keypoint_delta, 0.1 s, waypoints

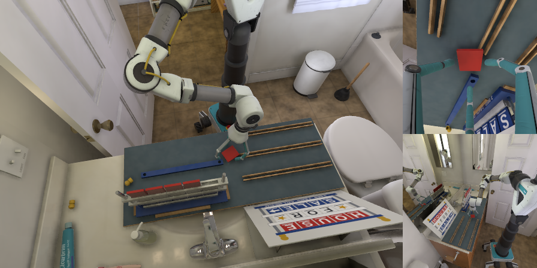R 76 896 378, -21 97 -12, 2 -12 -99, 78, tips 0 -46 200, 39 23 200, -40 23 199. Base. Camera 945, -4 88 47, 100 5 0

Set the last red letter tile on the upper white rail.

R500514500498500503499498494t500500500i500500500m500500500 B500501500
